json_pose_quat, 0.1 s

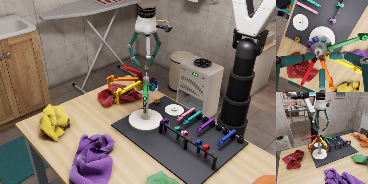R 571 -158 285, -4 -6 -100, 99 -15 -3, 38, tips 0 -26 199, 21 13 199, -22 13 199. Base. Camera 1308 514 803, -61 -58 -54, -69 72 0
{"arm": {"position": [0.571, -0.158, 0.285], "rotation": [0.012, 0.757, 0.653, -0.034], "gripper": 0.038, "thumb": [0.000, -0.026, 0.199], "index": [0.021, 0.013, 0.199], "middle": [-0.022, 0.013, 0.199]}, "base": [0.000, 0.000, 0.000]}

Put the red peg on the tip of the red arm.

{"arm": {"position": [0.580, -0.084, 0.267], "rotation": [0.013, 0.843, 0.537, -0.022], "gripper": 0.040, "index": [0.022, 0.013, 0.199]}}
